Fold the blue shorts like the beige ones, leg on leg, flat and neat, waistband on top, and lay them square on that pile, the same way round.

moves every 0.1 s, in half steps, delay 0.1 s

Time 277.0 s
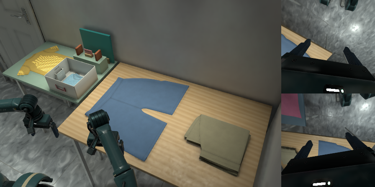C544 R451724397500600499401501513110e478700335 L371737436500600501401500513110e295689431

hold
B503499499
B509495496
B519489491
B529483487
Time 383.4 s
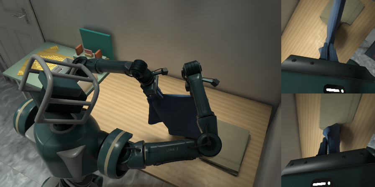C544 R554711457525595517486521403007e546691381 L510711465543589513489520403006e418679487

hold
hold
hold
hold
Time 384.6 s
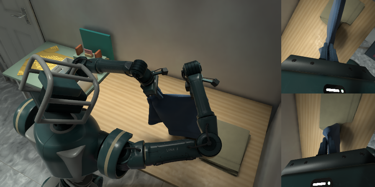C544 R554711457525595517486521403007e546691381 L510711465543589513489520403006e418679487

hold
hold
hold
hold
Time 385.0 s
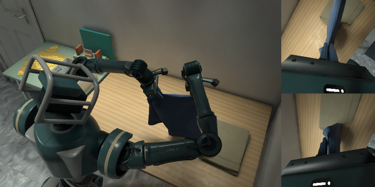C544 R554711457525595517486521403007e546691381 L510711465543589513489520403006e418679487

hold
hold
R500500500493502501500 L500498500495502502500
R500500500486502502500 L500498500488504503500
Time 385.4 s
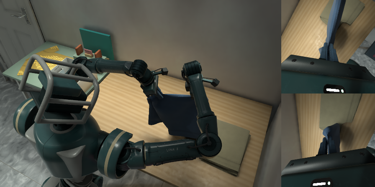C544 R554711457525595516486520403007e546691381 L510711465543589513489520403006e418679487

R501500503479502501500e495480529 L497498501480504504500
R500500500477502502500 L499498502478504505500
R501498498474504503500e490466535 L500498500476506504500
R500500500471504504500 L499500497472506502500
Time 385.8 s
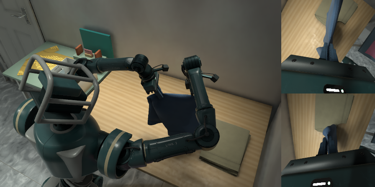C544 R554711457523597501484505401007e545688388 L510711465540592498485505401006e419681488

R499500502470502503500e483456541 L498498499471506504500
R499502502470502503500e478444538 L499498502471508504500
R501500498471504504500e473442538 L500498500471508504500
R501500498471504504500e471450539 L500498500471506504500
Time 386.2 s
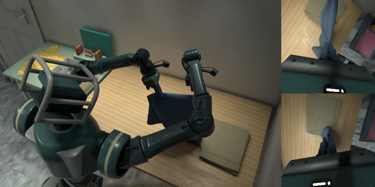C544 R554711458520596482483485403007e541678396 L510711465537591480481486403006e419686489

R500500500472502502500e469454543 L500498500474506503500
R500500500475502501500e469460543 L500498500476506504500
R500500500479502503500e471470539 L498498499479504503500
R500500500483502503500e474478532 L498498499483502503500
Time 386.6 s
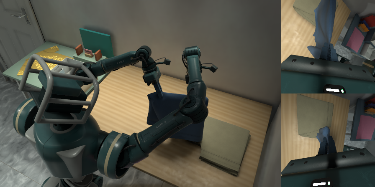C544 R554711457516591461481464409007e535668405 L510711465533585459477465409006e421690488

R500498500491502500500 L500500500491502500500
hold
hold
hold
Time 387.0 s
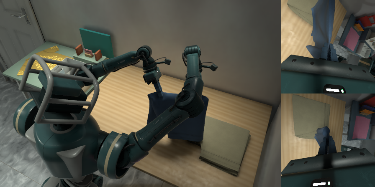C544 R554711457514588455480458411007e531666409 L510711465532583453476459412006e422692488

hold
hold
hold
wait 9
R494500490 L493498492
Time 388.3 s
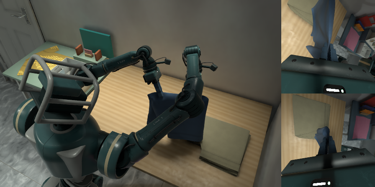C544 R554711457515588456480459411007e531666409 L510711465532583454477460412006e421692488

R487498481 L484498482
R482498472 L480500473
R480498468 L477500469499500502500
R479498466e505488465 L474500466
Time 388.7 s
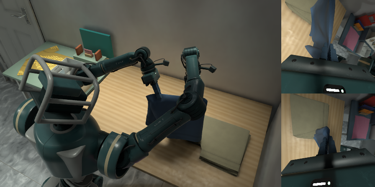C544 R551711454515588456480459411007e533665405 L508711461532583454476460412006e419693490

R478496463e504486464 L473500463
R474498461e505490461 L471500462
R473500459e505494461 L470502461
R473506459 L470508460
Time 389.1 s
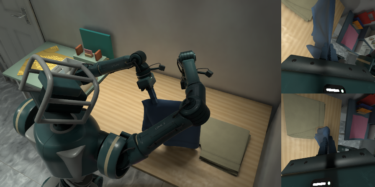C544 R546711446515588456480459411007e534663397 L502711454532583454477460411006e416694493

R474512457 L470512460
R475516459 L470516460
R477516460 L471518462
R478516463 L474518466
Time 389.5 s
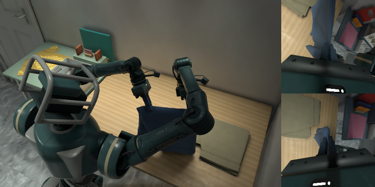C544 R540713438515588456481459411007e536664388 L497713445533583454477460412006e413697496

R480516466 L477516469
R482516472 L480516473
R486516478 L482516478
R493510488 L488510488
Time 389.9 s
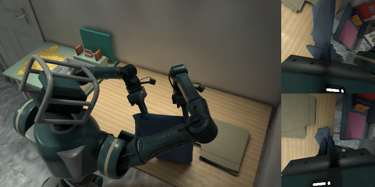C544 R535717431514588456481459411007e538666381 L492717438533582454477460412006e411699497

hold
hold
hold
hold
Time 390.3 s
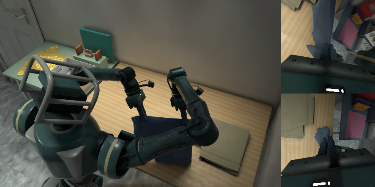C544 R534718429514588456481458411007e538667380 L491718436533582454477459412006e411700497

hold
B500499498
B501499496
L500500500 B502498495
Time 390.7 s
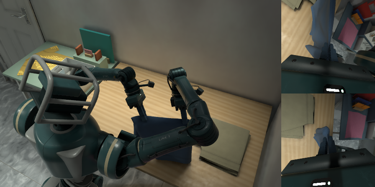C544 R534718429514588455480458411007e538667380 L491718436533582454477459412006e411700497

B502498494
B502497492
B502496490
B503496489
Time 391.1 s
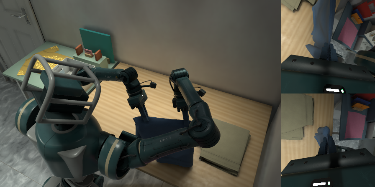C544 R536718427513588455479458412007e539667378 L493719435532582453475459412006e414700498

R503500499 B503496488
B503495487
B503494486
B504494484
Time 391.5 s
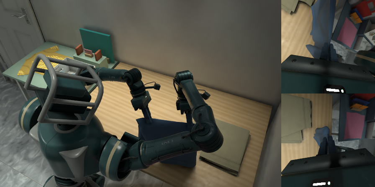C544 R539718422512588455476458412007e541667373 L496719432530582452472459413006e420700498

B504494484
B504494483
B504494483
B504494482
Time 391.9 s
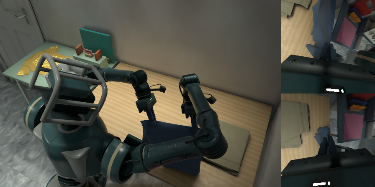C544 R543718416509588454471458414007e543667367 L501719429528582450468459415006e428700497

B505493482
B505493482
B504493483
B504494483
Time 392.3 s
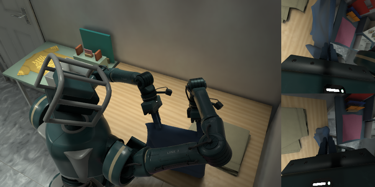C544 R548718410507588454467458415007e544667361 L506719424525582449463459416006e437700497

B504494483
B504494483
B504494485
B504494486
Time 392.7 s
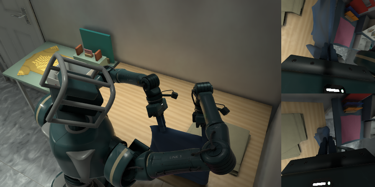C544 R552718403505588453463458417007e546667354 L511719419522582448459459418006e446700496

B503495486
B503495487
B503496488
B503496490
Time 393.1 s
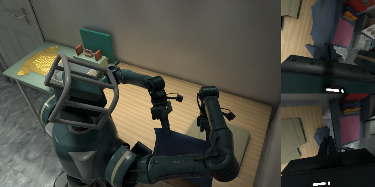C544 R554718397503588453459458419007e546667349 L514719415520582447456459420006e452700494

B502497491
B502497493
B501498494
B501499496
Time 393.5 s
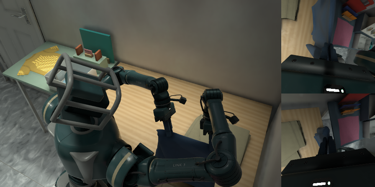C544 R556718393501588453457458420007e547667345 L517719413518582446453459421006e457700493

hold
hold
hold
hold
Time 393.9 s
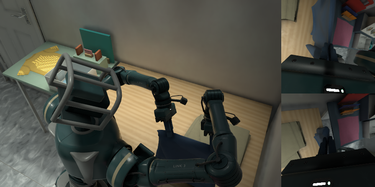C544 R557718393501588453456458420007e547667345 L517719412518582446453459422006e458700493

R500500500500500500500 L500500500500500500500
hold
hold
hold
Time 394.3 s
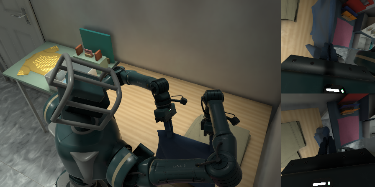C544 R556718393501588453456458420007e547667345 L517719412518582446453459422006e458700493

hold
hold
hold
hold
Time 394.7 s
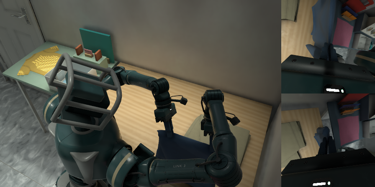C544 R556718393501588453456458420007e547667345 L517719412518582446453459422006e458700493

hold
hold
R500500500 L500500500
hold
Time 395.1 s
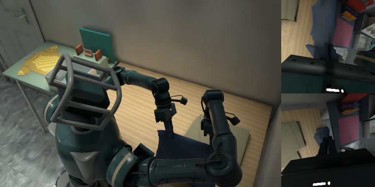C544 R556718393501588453456458420007e547667345 L517719412518582446453459422006e458700493

hold
hold
hold
hold
hold
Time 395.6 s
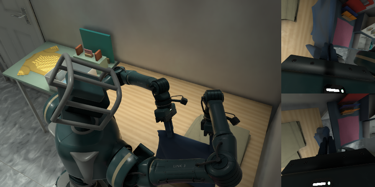C544 R556719393501588453456458420007e547667345 L517719412518582446453459422006e458700493

hold
hold
R493500492501502498500 L490498493500502500500
R485500484502504496500 L482498487503504499500
R481498480 L476498484
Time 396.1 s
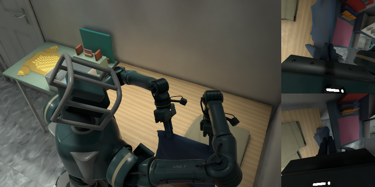C544 R556719392501589454456459420007e547668344 L517719412518582446453459422006e458700493

R481498480 L477498483500502500500
R481500480 L476500484499502502500
R479500479e491500476 L475500482
R478500476e489496477 L474500481499502502500
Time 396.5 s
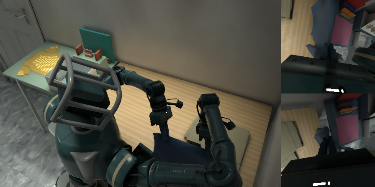C544 R551719388501589454455460420007e546670339 L512719408518583447451460422006e458699493

R477498478e490496480 L474500481
R479500479e491500478 L475502482
R479500479498502499500e491500478 L475502482499502502500
R479500479e490500480 L474502481
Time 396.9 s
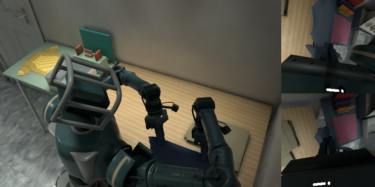C544 R546719383501589455455460420007e544669334 L507719403517582446451460423006e458699493

R481500480e491500481 L475502482
R481500480e491502481 L476502484
R483502481e491500482 L478502485
R484510482 L478510485
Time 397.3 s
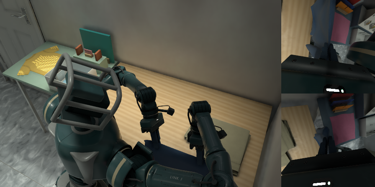C544 R542719380501589454454460421007e542670330 L503719400517582446451459423006e459699492

R484518482 L478518485
R485528484 L480530486
R489536486e510536489 L484538488
R494540493e516542494 L489542495
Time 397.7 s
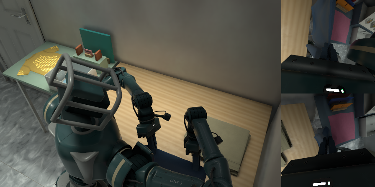C544 R538724376501589454454460421007e541673327 L499724396517582446451459423006e459700492

R501542498e515536501 L496542500
R505542503500500500500e512528503 L499544506
R506544505e512526508 L500546509
R507540508e513522510 L500542509
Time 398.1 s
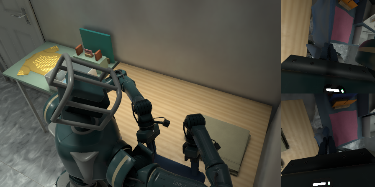C544 R537732376500589454455459421007e544680327 L498732396517582446451459423006e458705493

R506536510e512516512 L501536512
R510530516 L507530519
R516526523 L511526523
R524522529 L517522530
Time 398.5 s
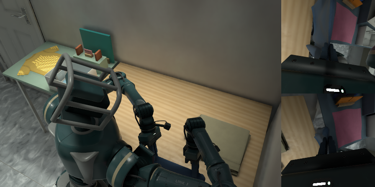C544 R539740379500589454454459421007e547683330 L500740399517582446451459423006e456709494

R529518533 L523520535
R530516534 L525516536
R531514532 L526514534
R531514528 L528514531499502502500
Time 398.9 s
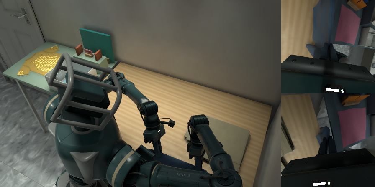C544 R544744386500589454454459421007e550680337 L505744406517582446451459423006e454712497

R532512526 L529512527
R534510522 L531510523
R536508517 L534510521
R539508516501502498500 L535508519
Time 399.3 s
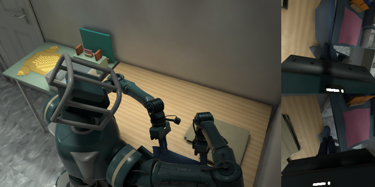C544 R550746390500589454454459421007e551679343 L511746410516582445451459424006e453714497

R539508516 L536508517500502500500
R537506515 L536508517
R537506515e503494521 L536508517
R535506514 L535508519500502500500
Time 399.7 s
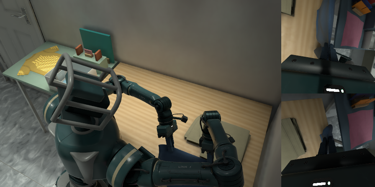C544 R559748394500589454453460421007e552679347 L520748414516582445450459424006e455715495

R533506515500502500500e506508516 L534508518
R531508514e508518515 L532506517
R531508514501500498500 L530506516503500499500
R529508514 L528508515
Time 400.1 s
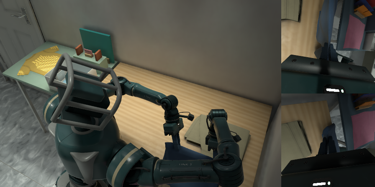C544 R566750397499589454453459422007e554681351 L527750418515582445449459424006e457715492

R527506513501500498500 L527508517
R526506515 L525506516503502499500
R524506514503502499500 L524506514
R524506511 L524506514504500497500
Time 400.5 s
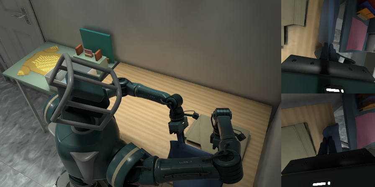C544 R572751400500589455452460422007e555682355 L533751421515583446449460424006e459715490

R524506511502500496500 L523506513
R521504512 L521504512
R519504511503500499500 L519504511503500499500
R518504509 L519504511
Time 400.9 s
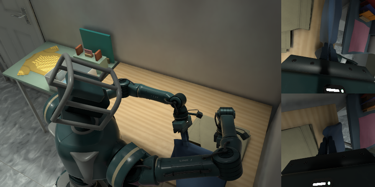C544 R576753402501590456451462421007e555682358 L537753423516584448448462423006e461715487

R516504508 L515504509503500499500
R511502505501500498500 L508502506
R504500502 L504500502
hold
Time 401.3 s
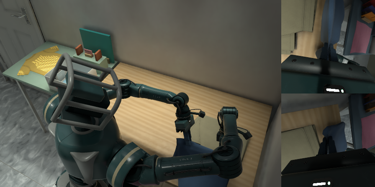C544 R579753403501590457451463421007e555683360 L540753425517584449448463423006e462714485

hold
hold
hold
hold
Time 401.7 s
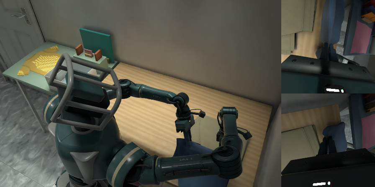C544 R579753403501590457451463421007e555683359 L540753425517584449448463423006e463714485

R506500505501500498500 L506500505501500498500
R515500511504500497500 L515500511504500497500
R519500516 L519500516506500496500
R521500517505500498500 L519500516506500496500
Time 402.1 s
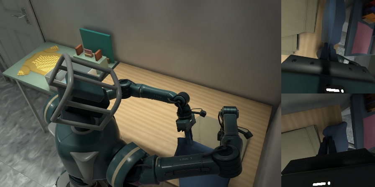C544 R581753405502591458451465420007e555683360 L542753426518585450448465422006e463714484

R522500519506498496500 L522500519506498496500
R524500520506498496500 L524500520506498496500
R525500523506500496500 L525500523509498495500
R524502524509500495500 L524502524509498495500
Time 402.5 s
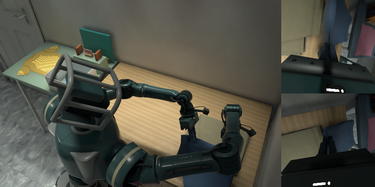C544 R585754408504592462451468419007e556684363 L546753430520586454448469420006e465712482

R523502526509498495500 L525502527509498495500
R524502529509498495500 L524502529510498494500
R523502531510500494500 L524502529512498493500
R524504533511498492500 L524504533512496493500
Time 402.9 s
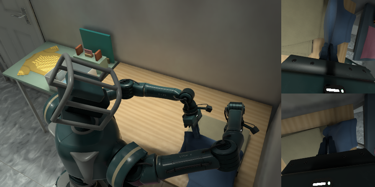C544 R591754415507594468450476417007e556684366 L552754436525589461448478417006e466710480

R524504533512498493500 L524504533511496490500
R523506535511498494500 L525504536512496488500
R522508537511498494500 L524506538512496488500
R522508537512498493500 L522508537511496490500
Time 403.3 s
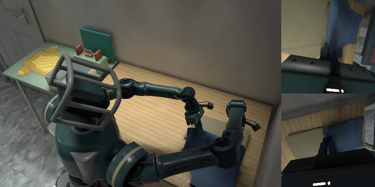C544 R596755422512596476451485414007e556686370 L557755444532590470449489414006e467708479

R522508537514500493500 L521510536513496491500
R520510538515500492500e500504518 L521510536514496489500
R518512537515498492500e500502518 L521512536512496488500
R518512537515498492500 L520514538512496488500
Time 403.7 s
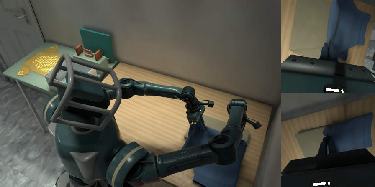C544 R601757430518597486451496413007e556687374 L562757451539590479451501413006e467708480

R519514535515498492500 L520514538514496489500
R519516535514498493500 L519516535514496489490
R519516535512498493500 L520516534512496488500
R517516534512498493500 L517516534510496487500
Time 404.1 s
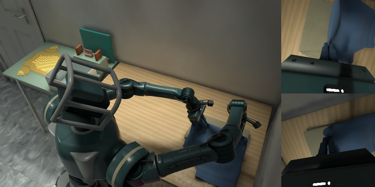C544 R604760437522597495452506413007e556689377 L566760458546588488454512412005e466709480

R515516534512498493500 L517516534510496489500
R516516532511498494500 L516516532510496489500
R515516529511498494500 L516516527509498491500
R513516528510500494500 L515514529509498491500
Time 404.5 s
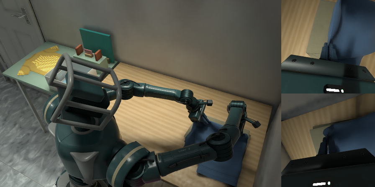C544 R609764445527596504454517413007e556693380 L570764466554584496458523412005e466711481

R512514526509500495500 L514514527507498490500
R512514526508498497500 L512514526507498490500
R511514523506498496500 L511514523506498492500
R510514520506500496500 L512512521505498494500
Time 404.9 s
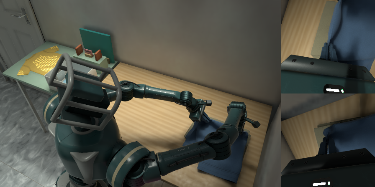C544 R611767450530595510455523414007e555696384 L572767472559580501461530413005e465713481

R510512520506500496500 L509512518503498493500
R508510517506500496500 L508510517503498493500
R504506511 L506506511
L503502504
